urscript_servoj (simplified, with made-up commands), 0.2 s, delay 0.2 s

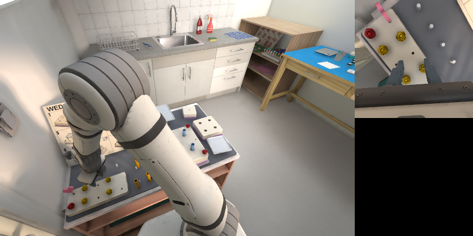R joints -43 27 123 13 18 -30, 404 340 100, 11 20 -97, 88 -48 0, 40. Torso joints 508. Base. Camera 1 120 744, 68 -26 -69, -36 -93 0
servoj([-0.7474, 0.4693, 2.1432, 0.2305, 0.3153, -0.5310])
rq_move(162)
set_torso([0.508])
set_base([0.000, 0.000, 0.0000])

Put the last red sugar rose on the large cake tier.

servoj([-0.9166, 0.5568, 2.0036, 0.2431, 0.3929, -0.6437])
